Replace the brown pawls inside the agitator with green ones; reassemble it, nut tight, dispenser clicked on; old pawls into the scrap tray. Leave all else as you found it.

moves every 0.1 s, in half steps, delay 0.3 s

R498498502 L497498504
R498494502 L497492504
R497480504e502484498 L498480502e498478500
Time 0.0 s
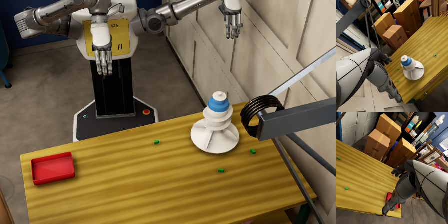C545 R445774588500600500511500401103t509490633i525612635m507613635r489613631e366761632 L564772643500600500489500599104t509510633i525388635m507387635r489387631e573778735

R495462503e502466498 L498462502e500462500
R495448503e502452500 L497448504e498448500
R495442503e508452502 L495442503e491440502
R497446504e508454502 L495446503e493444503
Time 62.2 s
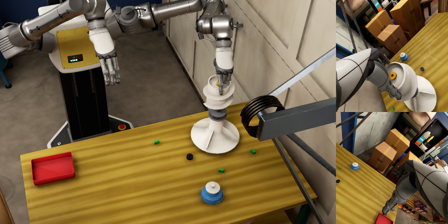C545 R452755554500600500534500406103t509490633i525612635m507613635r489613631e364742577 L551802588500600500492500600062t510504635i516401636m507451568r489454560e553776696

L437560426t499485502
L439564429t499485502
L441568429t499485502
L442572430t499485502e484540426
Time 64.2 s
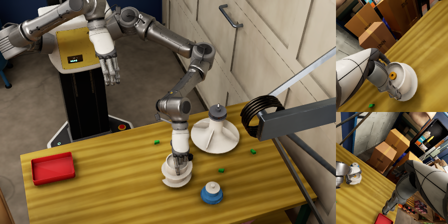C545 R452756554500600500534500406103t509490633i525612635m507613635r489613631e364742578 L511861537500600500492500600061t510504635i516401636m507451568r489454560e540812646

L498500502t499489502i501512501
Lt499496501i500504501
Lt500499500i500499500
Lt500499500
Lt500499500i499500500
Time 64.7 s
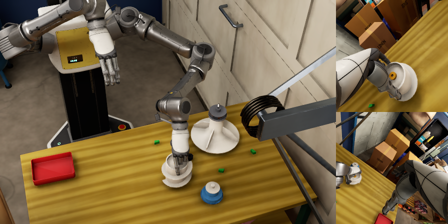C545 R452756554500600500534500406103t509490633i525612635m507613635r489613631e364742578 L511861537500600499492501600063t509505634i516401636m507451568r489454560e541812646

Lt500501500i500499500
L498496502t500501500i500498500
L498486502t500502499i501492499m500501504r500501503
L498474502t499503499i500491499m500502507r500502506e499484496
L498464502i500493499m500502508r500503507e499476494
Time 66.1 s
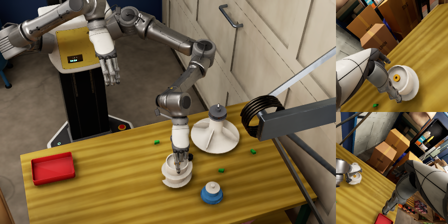C545 R452756554500600500534500406103t509490633i525612635m507613635r489613631e364742578 L511854537500600500492500600073t509510633i516388634m507453580r489456571e541807646

L534450547t502491500i500510500
L545444562t502491500i500510500
L551444571t502490500i500510500
L556446576t502490500i500510500
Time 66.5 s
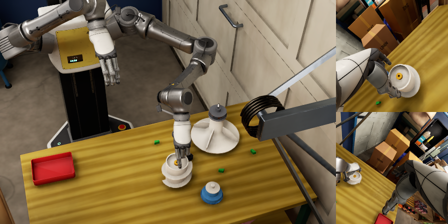C545 R452756554500600500534500406103t509490633i525612635m507613635r489613631e364742578 L513850540500600499492501600058t510499634i516397636m507453580r489456571e543805649

L558450579t500501500i500501500
L560454581t500496500i500506500m500500499r500500499e522458584
L561458583t500501500i500502500m500500501r500500501e518456587
L563460586t500498500i500505500m500500501r500500501
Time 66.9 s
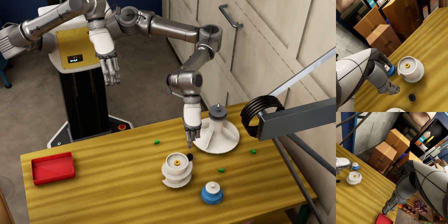C545 R452756554500600500534500406103t509490633i525612635m507613635r489613631e364742578 L526838555500600499491501600037t513486634i516412636m507453580r489456571e551796668

L563462584t500498500
L563470586
L563474584m500500499
L558484579t501497500
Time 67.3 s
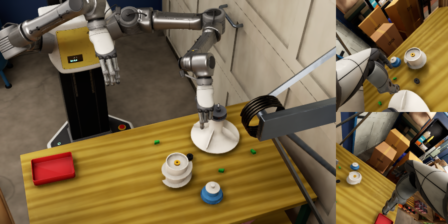C545 R452755554500600500534500406103t509490633i525612635m507613635r489613631e364742577 L539830572500600499492501600036t513486634i516415636m507453581r489456572e554787688

L548492567i500505499r500500499
L535506550t500491499i501511499m500500497r500500497
L524512533t500499500i500499500m500500501r500501500
L511508516m500500501r500500501
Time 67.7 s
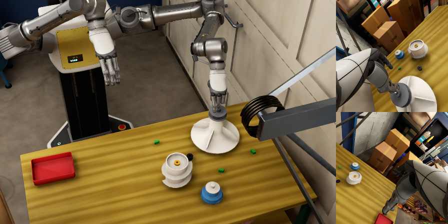C545 R452756554500600500534500406103t509490633i525612635m507613635r489613631e364742577 L550826587500600499492501600033t513484634i516416636m507453580r489456572e554781701

hold
L498498502
Lt500501500
L498500502t501497500i500502500
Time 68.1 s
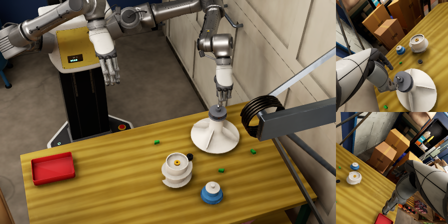C545 R452756554500600500534500406103t509490633i525612635m507613635r489613631e364742577 L556828594500600499492501600029t513481634i516418635m507453580r489457571e552779709

L498508502t501494500i500505500
L498520502t501495500
L498536500500498500500t501496500i500505500
L498546500t501496500i500505500
L498546502i500505500
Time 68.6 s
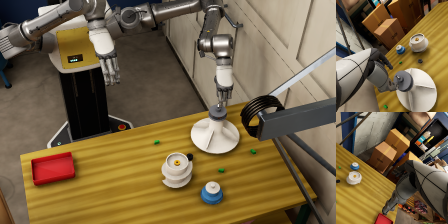C545 R452756554500600500534500406103t509490633i525612635m507613635r489613631e364742577 L556829594500600500492500600027t514479634i516419635m507453580r489456571e552779709

L496536501t501496500i500505500
L496520501t501496500i500505500
Lt501496500i500505500
Lt501496500i500505500
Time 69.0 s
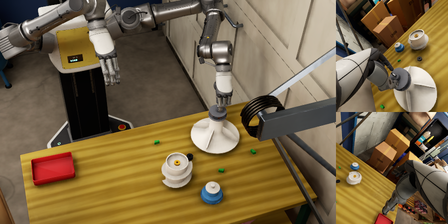C545 R452756554500600500534500406103t509490633i525612635m507613635r489613631e364742577 L557838594500600500491500600018t515473634i517425636m507453580r489456571e553782708

Lt501496500i500505500
Lt501496500i500505500
Lt500498500
Lt500496499i500505498r500500499
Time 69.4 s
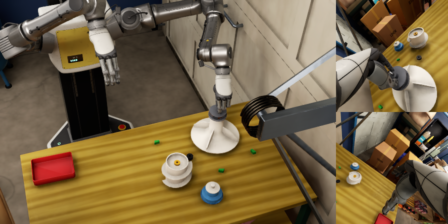C545 R452756554500600500534500406103t509490633i525612635m507613635r489613631e364742577 L556840594500600500491500600010t515469634i517431636m507453580r489456571e553782708

Lt501491497i502510496m500500497r500500497
Lt501487496i502513495
Lt501488496i502512496m500500496r500500497
Lt501488497m500500497r500500497
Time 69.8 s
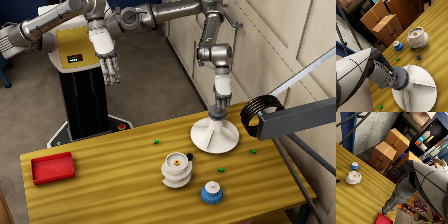C545 R452756554500600500534500406103t509490633i525612635m507613635r489613631e364742577 L556840594500600500491500600008t516467634i517433636m507453580r489456571e553782708

Lt501488497m500500497r500500497
L497496504t501488497m500500497r500500497
L497486504t501488497m500500497r500499497
L498476502t501488497m500500497r500499497
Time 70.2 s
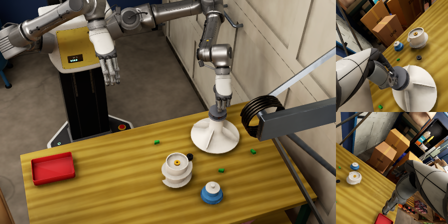C545 R452756554500600500534500406103t509490633i525612635m507613635r489613631e364742577 L556840594500600500491500600007t516467634i517434635m507453575r489456567e553782708

L496462501t501489497i502513496m500500497r500499497
L496454501t501489497m500500497
L496444501t501489497m500500497r500499498
L492442498t501489497m500499498
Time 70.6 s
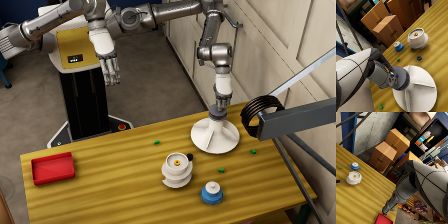C545 R452756554500600500534500406103t509490633i525612635m507613635r489613631e364742577 L556838594500600500491500600007t516466634i517434635m507453572r489455563e553782708

L470456486t500489496m500499498r500498499
L443478470t501489496e506506460
L421504458t501488496
L410520452t501488497
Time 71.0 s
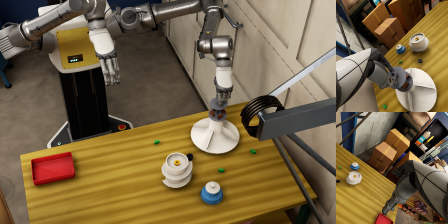C545 R452756554500600500534500406103t509490633i525612635m507613635r489613631e364742577 L555827594500600500491500600007t516466634i517434635m507452568r489454561e553779707

L406532451t501488497
L408534451t501488497
L409538454t501488497
L407540453t501488497
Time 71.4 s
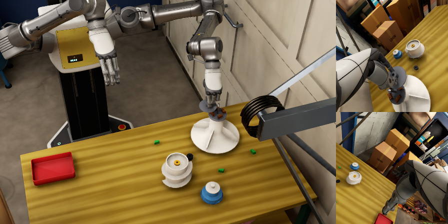C545 R452756554500600500534500406103t509490633i525612635m507613635r489613631e364742577 L540829585500600500491500600007t516467634i517434635m507452567r489453560e554784696

L409542454t501488497e492542417
L409544454t501488497
L413546454t501488497
L413548454t501488497
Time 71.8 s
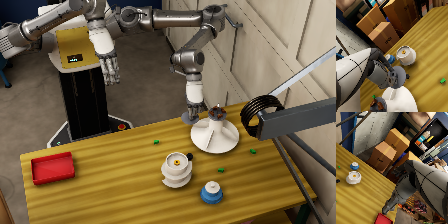C545 R452756554500600500534500406103t509490633i525612635m507613635r489613631e364742578 L521837575500600500491500600007t516467634i517434635m507452567r489453560e554793681

L415550457t501488497
L415554457t501488496
L417556457t501488496
L419560458t501488496
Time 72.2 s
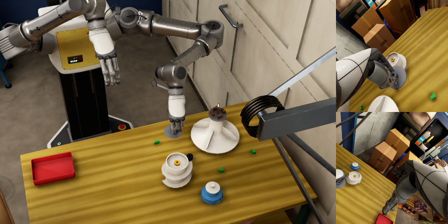C545 R452756554500600500534500406103t509490633i525612635m507613635r489613631e364742578 L504847565500600500491500600007t516467634i517434635m507452567r489453560e550803664

L420562460t500488497
L426566463t500488497e452550435
L433570466t500488497
L444570473t500488497
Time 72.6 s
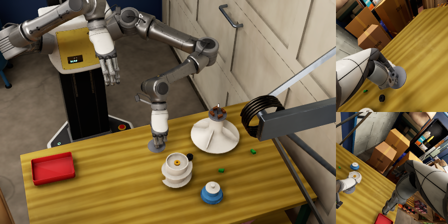C545 R452756554500600500534500406103t509490633i525612635m507613635r489613631e364742578 L487859556500600500491500600007t516466634i517434635m507452567r489453560e541815649

L462566484t500488497
L481554492t500488497
L493538496t500488496
L498524502t500488496
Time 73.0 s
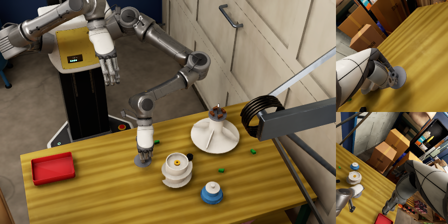C545 R452756554500600500534500406103t509490633i525612635m507613635r489613631e364742578 L474874550500600500491500600007t516467634i517434635m507452567r489453560e533825640

L498514502t500488496
L498510502t500488497
Lt500488497
Lt500488497
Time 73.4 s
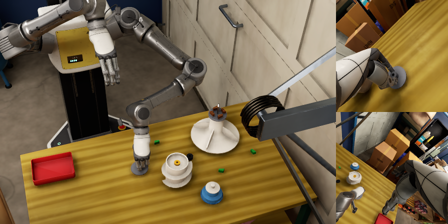C545 R452756554500600500534500406103t509490633i525612635m507613635r489613631e364742578 L473881549500600500491500600007t516467634i517434635m507452567r489453560e532829640

Lt500488497
Lt500488497
Lt500491498i501509498
Lt500497499i500503499
Lt500501500i500499500
hold
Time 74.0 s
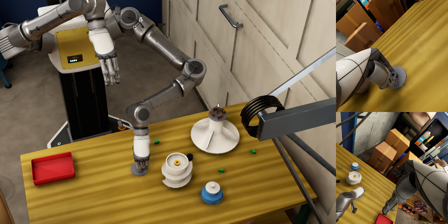C545 R452756554500600500534500406103t509490633i525612635m507613635r489613631e364742578 L473882549500600499491501600007t516467634i517434635m507452567r489453560e531830640

Lt500501500i500499500
Lt500501500i500499500
Lt500503500i500497500
Lt499507500i500491500m500501503r500502503
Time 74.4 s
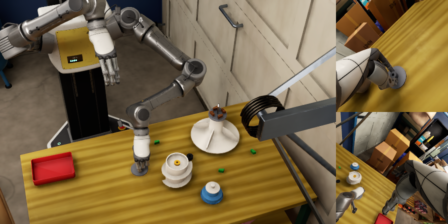C545 R452756554500600500534500406103t509490633i525612635m507613635r489613631e364742578 L473882549500600499491500600010t515469634i517433635m507452567r489453560e531830640

L500498502t498510500i499485500m500501504r500503507
L500492502t498513500i499482500m500502508r500503507
L500486502i500485500m500501508r500501506
L498478502t500503500i500496500m500500507r500500504
L500470502500502498500t500499500i500504500r500500503
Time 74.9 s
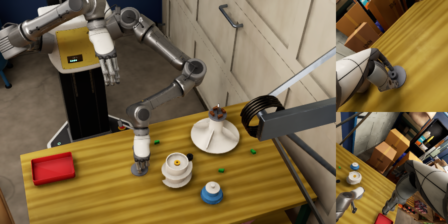C545 R452756554500600500534500406103t509490633i525612635m507613635r489613631e364742578 L473882549500600500491500600027t514479634i516418635m507453572r489456566e532829640

L513456507500512498500m499499502
L531444516500524500500e536444525
L552434526500532500500t500499500m500500501
L565430533502536500500
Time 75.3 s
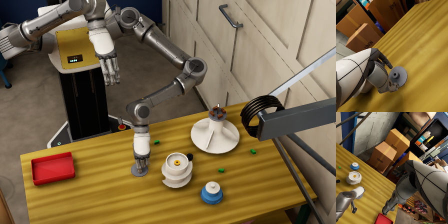C545 R452756554500600500534500406103t509490633i525612635m507613635r489613631e364742578 L474876549500600500494500600030t513482634i516416635m507453579r489456571e533826641

L574430537502538502500
L578434538500538502500
L582436539500536500500
L584440541502536500500
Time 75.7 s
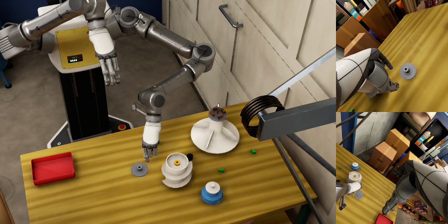C545 R452756554500600500534500406103t509490633i525612635m507613635r489613631e364742577 L486863555500600500518500598029t513481634i516417635m507453580r489456571e544811652

L586442541502536500500
L586446541502536500500
L588448542500538500500
L587452544502538500500
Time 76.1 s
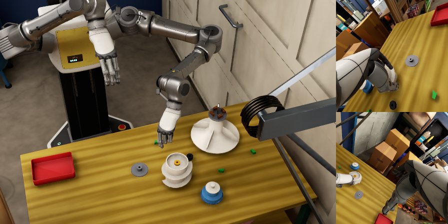C545 R452756554500600500534500406103t509490633i525612635m507613635r489613631e364742577 L501853562500600500540500592029t513481634i516417635m507453580r489456571e549800663

L589454544502536500500
L589456544502536502500
L591462546502538500500
L593468547502538500500e500496502
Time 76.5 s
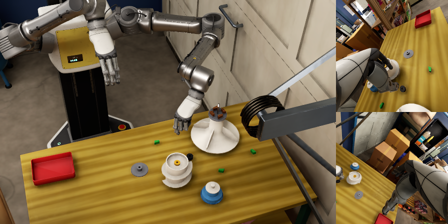C545 R452756554500600500534500406103t509490633i525612635m507613635r489613631e364742577 L522842572501600500564500577029t513481634i516417635m507453580r489456571e553791676

L593474547502538500500e498496491
L593482547502538500500e495498483
L583496543502538498500e495510473
L571508534502536498500e492516466
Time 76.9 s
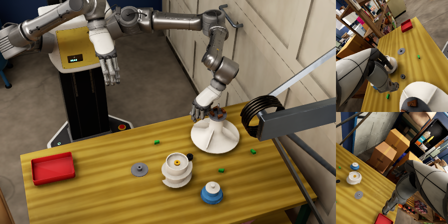C545 R452756554500600500534500406103t509490633i525612635m507613635r489613631e364742577 L541835581500600499582501557029t513481634i516417635m507453580r489456571e553789679

L548520526502532498500
L529524516502528498500
L513514509502518498500
hold
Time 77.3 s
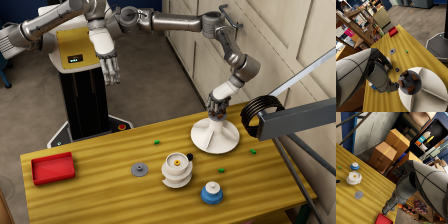C545 R452756554500600500534500406103t509490633i525612635m507613635r489613631e364742578 L556837588500600499594501535029t513481634i516417635m507453580r489456571e553791675

hold
hold
L500504502t500498500i500503500
L500512502500498500500t501496500i500504500
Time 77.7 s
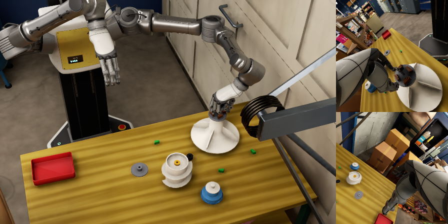C545 R452756554500600500534500406103t509490633i525612635m507613635r489613631e364742578 L558839588500600500596500527029t513481634i516417635m507453580r489456571e552793672

L498518502i500504500
L497520504t501496500i500504500
L497518504i500504500
L498514502t501497500
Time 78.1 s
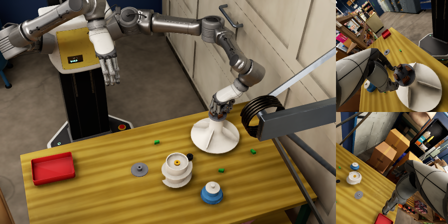C545 R452756554500600500534500406103t509490633i525612635m507613635r489613631e364742578 L559841588500600500596500528024t514478634i516421635m507453580r489456571e552794672

L496506501t501497500i500503500
L496500501t501497500i500503500
Lt501497500i500504500
Lt501497500
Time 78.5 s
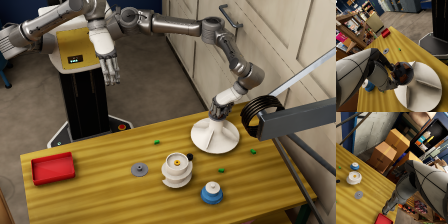C545 R452756554500600500534500406103t509490633i525612635m507613635r489613631e364742578 L559845589500600500596500528020t514475634i516424635m507453580r489456571e552795673

Lt501497500i500504500
Lt501497500i500504500
Lt501497500i500504500
Lt501497500i500504500
